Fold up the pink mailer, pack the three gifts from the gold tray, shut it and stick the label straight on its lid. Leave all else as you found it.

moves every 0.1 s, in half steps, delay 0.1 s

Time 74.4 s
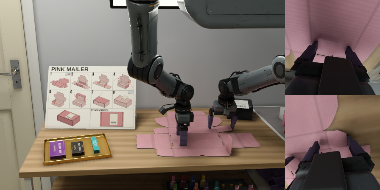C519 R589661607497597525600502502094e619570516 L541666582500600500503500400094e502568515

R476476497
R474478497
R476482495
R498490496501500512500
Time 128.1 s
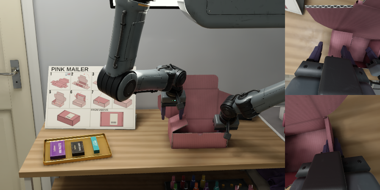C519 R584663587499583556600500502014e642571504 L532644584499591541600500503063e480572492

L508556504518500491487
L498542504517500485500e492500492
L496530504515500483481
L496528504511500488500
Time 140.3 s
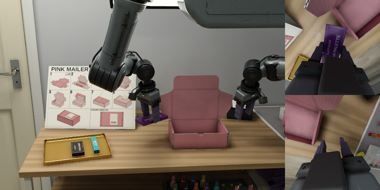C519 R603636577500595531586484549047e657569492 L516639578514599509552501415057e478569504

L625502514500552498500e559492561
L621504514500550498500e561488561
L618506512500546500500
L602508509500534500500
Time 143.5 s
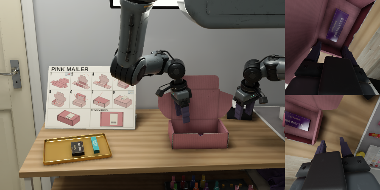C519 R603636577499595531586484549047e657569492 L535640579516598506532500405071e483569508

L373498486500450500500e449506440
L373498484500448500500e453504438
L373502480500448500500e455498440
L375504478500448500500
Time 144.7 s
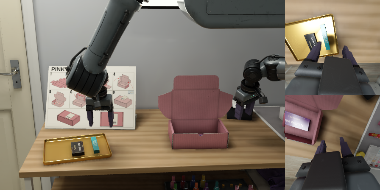C519 R603636577499595531586484549047e657569492 L451642565501598517600499498071e459565476

L403520479500458502500
L439530487500472502500
L470536493500486502500
L492524498
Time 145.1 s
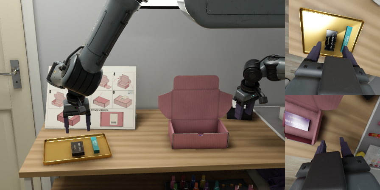C519 R603636577499595531586484549047e657569492 L433648561496598517597500526071e457564476

L500508500
hold
hold
hold
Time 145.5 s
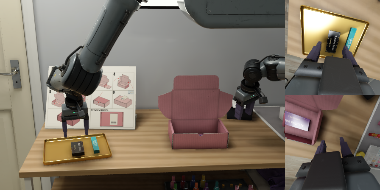C519 R603636577500595531586484549047e657569492 L433649561495598517597500526071e457564476

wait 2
L502502502
hold
L502500500
hold
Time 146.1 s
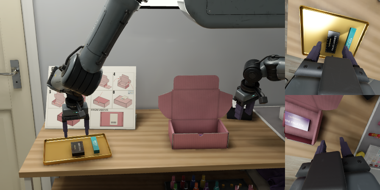C519 R603636577500595531586484549047e657569492 L433649561495598517597500526071e458564476

hold
L504528498500498498500
L506556494500496498500
L506564494
L502554500
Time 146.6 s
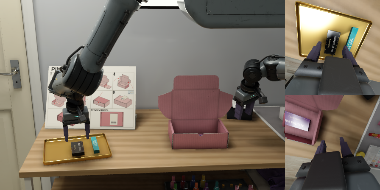C519 R603636577500595531586484549047e657569492 L434657560496599517596499528071e459565478

L498538502
L500524500500500502497
L500512498
hold
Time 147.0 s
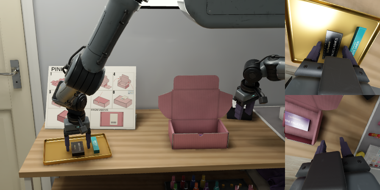C519 R603636577500595531586484549047e657569492 L434665560495598517596500527069e459565480

L498500500500500500497
hold
L500498500500500500497
hold
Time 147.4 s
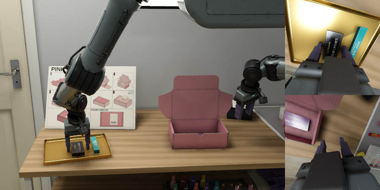C519 R603636577500595531586484549047e657569492 L434665560495598517596500527063e459565480

L500500500500500500497
hold
L500500500500500500497
hold
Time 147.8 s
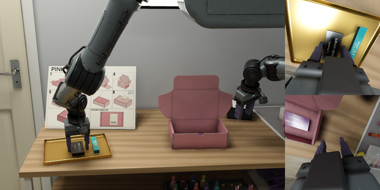C519 R603636577500595531586484549047e657569492 L434665560495598517596500527057e459565480

L500500500500500500497
hold
L500500500500500500497
hold
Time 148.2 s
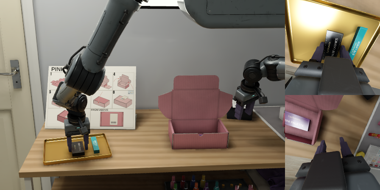C519 R603636577499595531586484549047e657569492 L434665560495598517596500527051e459565480

L500500500500500500497
hold
L500500500500500500497
hold
hold
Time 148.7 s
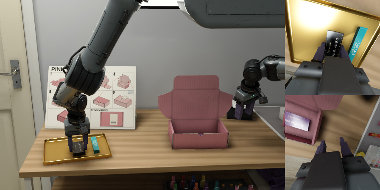C519 R603636577500595531586484549047e657569492 L434665560495598517596500527047e459565480

L502496500
L506472502500502500500
L516448503500506500500
L542442510500518500500
L573450515500532498500
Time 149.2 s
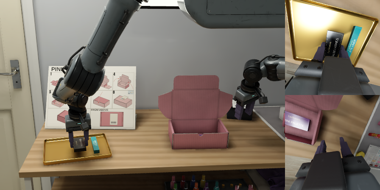C519 R603636577499595531586484549047e657569492 L437657561495598517597501524047e459565476

L599460523500544498500
L611472523500550500500
L617478525500552500500
L619478526500554500500
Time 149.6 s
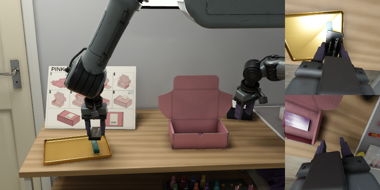C519 R603636577500595531586484549047e657569492 L459649565501598518599500490047e462567477

L619476528500554500500
L617476527498554500500
L617478527498552498500
L617478525500552498500
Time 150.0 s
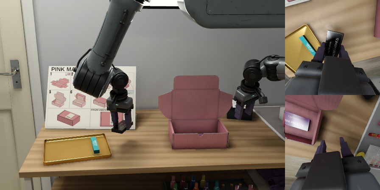C519 R603636577500595531586484549047e657569492 L485644571508599515587500450047e467569487

L617480523500554500500
L619482524500554500500
L619488522500552498500
L617494516500552498500
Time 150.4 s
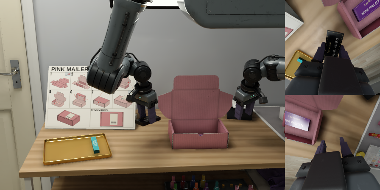C519 R603636577500595531586484549047e657569492 L515639577514598510556500417047e476569500

L617500514500552500500
L617502514500552500500
L618504512500550500500
L614506509500544500500
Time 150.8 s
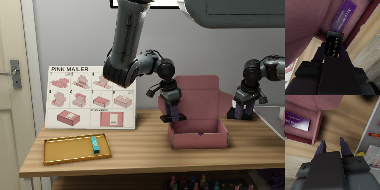C519 R603636577500595531586484549047e657569492 L538640580517598504523500403047e488567514

L598510509500532500500
L574510505500518500500
L540506502500508500500
hold
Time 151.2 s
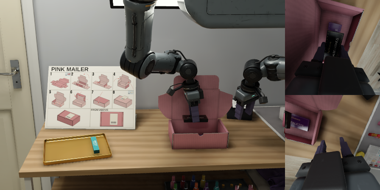C519 R603636577500595531586484549047e657569492 L557642581517599501502500400047e498564522

hold
hold
L502524500500498498500
L502546500
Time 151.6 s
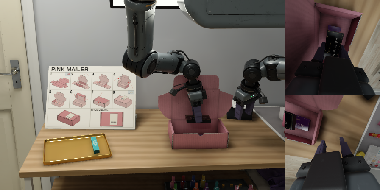C519 R603636577500595531586484549047e657569492 L558644581517598501502500400047e498564522

L500554498
L500552500500500500500
L500550500
L500548500
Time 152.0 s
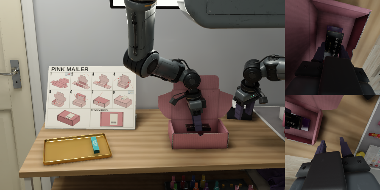C519 R603636577500595531586484549047e657569492 L558654581518598500503500400047e500564523

L498538500
L498522502500500500514
L500510502
hold
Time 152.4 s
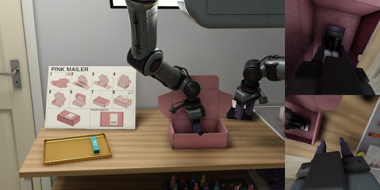C519 R603636577500595531586484549047e657569492 L558661581518598500502500400047e502563524

hold
hold
hold
L500494500
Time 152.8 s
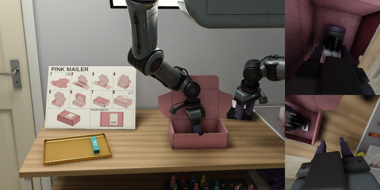C519 R603636577500595531586484549047e657569492 L558662581518598500502500400061e502563524

L500462500
L498428498
L484414497500494500500
L462420496500486500497e472518467
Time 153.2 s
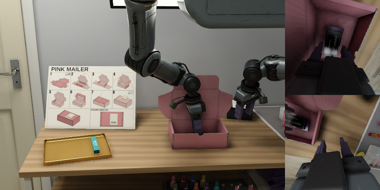C519 R603636577499595531586484549047e657569492 L557648581518598501504500400061e497565521

L428444495500474500500
L400472489498462500500
L383488486498456500500
L377494486500452500497
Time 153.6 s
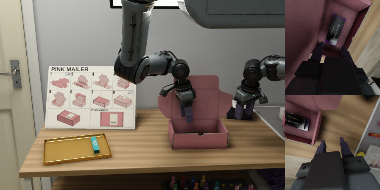C519 R603636577499595531586484549047e657569492 L537640579517598505530500405058e486569510

L377496486500452500500
L378498488500452500500
L386500489500452502500
L394502487498450502497
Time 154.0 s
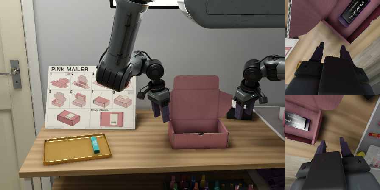C519 R603636577499595531586484549047e657569492 L513639577514598511559500419055e474570497

L400504487500448500500
L402506487500446500500
L405506486500446500500e484500457
L406506488500448500497e490500461
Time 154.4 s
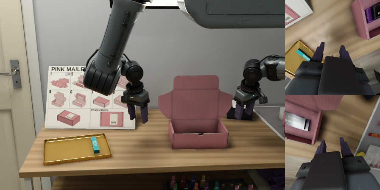C519 R603636577499595531586484549047e657569492 L491640574509598515586500449052e469569487

L404506488500448500500
L404506488500446500497
L404506488500446502500
L406508488500448502500
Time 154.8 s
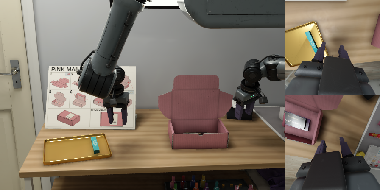C519 R603636577499595531586484549047e657569492 L469641571503598517599499488046e466569481

L414512490500454500500
L428520491500460500500
L454528494500474502500
L478534495500488502497
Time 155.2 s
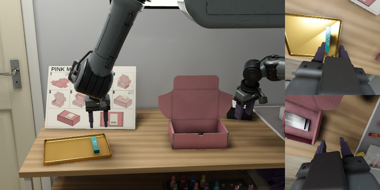C519 R603636577499595531586484549047e657569492 L452645569497599517598500521046e464568480

L492524498500496500497
L498508500500498500497
L500498502502500500497
hold
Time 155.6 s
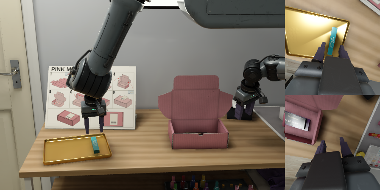C519 R603636577500595531586484549047e657569492 L450649569496598517597500525043e464568480

hold
hold
L502530500
L502558498500498500500
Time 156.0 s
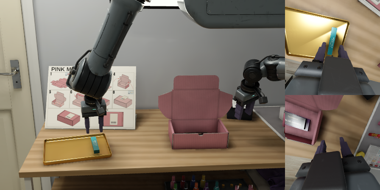C519 R603636577499595531586484549047e657569492 L450651569496598517597500525043e464568480

L502564498
L502554500
L500538498
L500524498500500500497
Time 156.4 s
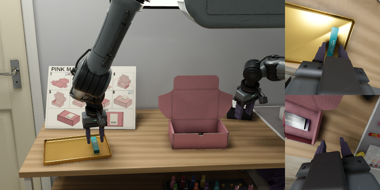C519 R603636577500595531586484549047e657569492 L451663568496598517597500526043e464568483

L500512500
hold
L500500500500500502497
hold
